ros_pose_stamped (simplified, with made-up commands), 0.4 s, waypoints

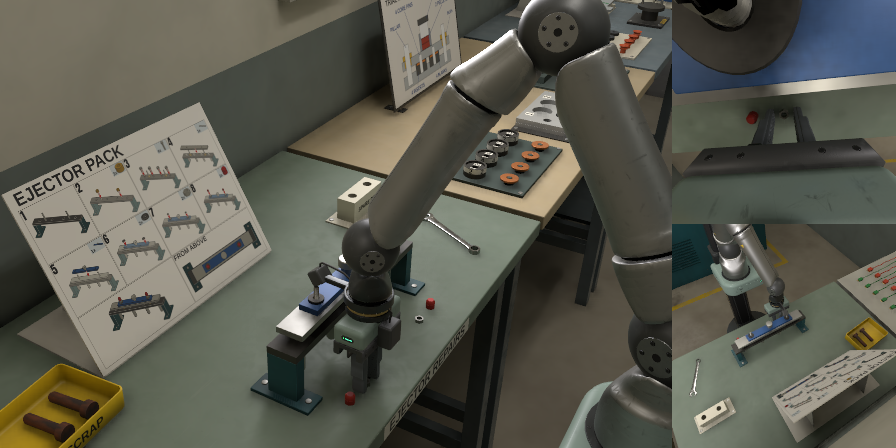R 429 46 15, 0 0 -100, -1 -100 0, 27. Camera 11 841 795, 44 -74 -50, -86 -52 1
pose: {position: {x: 0.4287, y: 0.0455, z: 0.0145}, orientation: {x: 1.000, y: -0.006, z: -0.002, w: 0.000}}
gripper: {position: 0.0268}

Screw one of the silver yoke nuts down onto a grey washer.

pose: {position: {x: 0.4287, y: 0.0455, z: 0.0125}, orientation: {x: 1.000, y: -0.002, z: -0.003, w: -0.001}}
gripper: {position: 0.0000}
